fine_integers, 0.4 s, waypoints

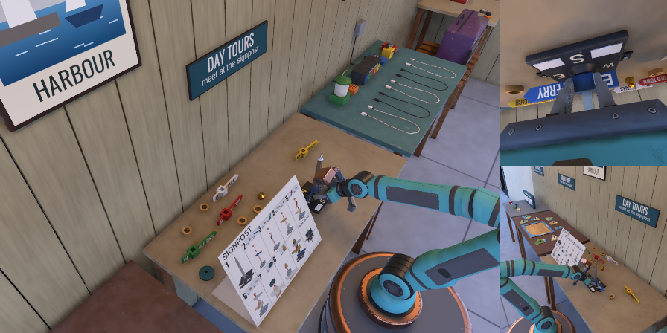R 478 -20 44, 70 0 -71, 0 100 0, 33. Base. Camera 93 990 1203, 42 -58 -70, -79 -61 2
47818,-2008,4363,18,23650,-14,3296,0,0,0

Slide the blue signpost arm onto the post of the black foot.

47752,-1983,4190,24,23647,-15,5617,0,0,0
